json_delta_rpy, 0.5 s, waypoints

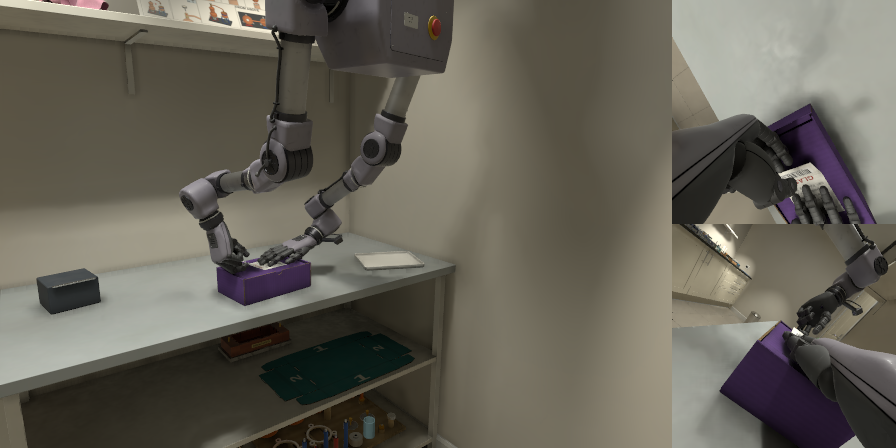R 367 -36 22, 5 37 -93, 8 92 37, 30, tips 55 104 75, 30 143 97, 5 154 101, -20 145 97, -44 121 86. L 392 113 103, -10 -86 -50, 21 -51 84, 15, tips 14 -32 124, 22 -62 125, 5 -61 125, -11 -40 65, -27 -38 60. Base. Camera -607 838 461, 65 -73 -21, -74 -67 0

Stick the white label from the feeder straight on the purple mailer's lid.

{"right": {"position": {"x": -1.9, "y": -2.6, "z": -8.1}, "rotation": {"roll": -2.9, "pitch": 0.9, "yaw": -0.3}, "grip": 0.16, "thumb": {"thumb_x": -0.1, "thumb_y": 0.0, "thumb_z": 0.0}, "index": {"index_x": -0.9, "index_y": -6.4, "index_z": 6.8}, "middle": {"middle_x": 0.0, "middle_y": -7.7, "middle_z": 8.3}, "ring": {"ring_x": 0.9, "ring_y": -6.3, "ring_z": 6.9}, "little": {"little_x": 0.0, "little_y": 1.1, "little_z": -0.1}}, "left": {"position": {"x": 1.4, "y": 19.5, "z": 3.4}, "rotation": {"roll": -0.1, "pitch": -0.5, "yaw": -0.4}, "grip": 0.17, "thumb": {"thumb_x": 0.1, "thumb_y": -0.2, "thumb_z": 0.0}, "index": {"index_x": 0.1, "index_y": 0.8, "index_z": 0.1}, "middle": {"middle_x": 0.0, "middle_y": -2.6, "middle_z": 0.9}, "ring": {"ring_x": -0.2, "ring_y": -0.2, "ring_z": -0.1}, "little": {"little_x": -0.2, "little_y": -0.1, "little_z": -0.6}}, "base": {"forward": 0.1, "left": 0.0, "turn_left": 0.0}}
